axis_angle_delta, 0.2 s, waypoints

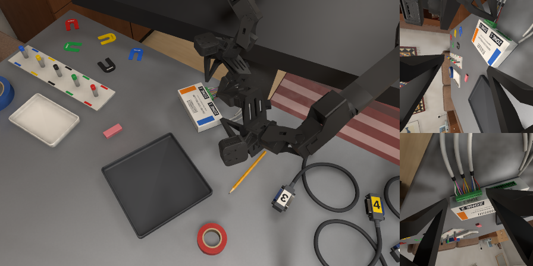R 325 -57 38, 38 -26 -89, 66 75 6, 59. L 445 5 119, -36 -84 -40, 26 32 -91, 66. Camera 857 100 689, -50 -17 -85, -38 92 4

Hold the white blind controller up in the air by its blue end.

right position: 0.6 -0.2 -1.3; rotation: 0.49 0.50 -0.71 0.5
left position: 0.0 0.0 0.0; rotation: 0.97 -0.25 0.02 0.1
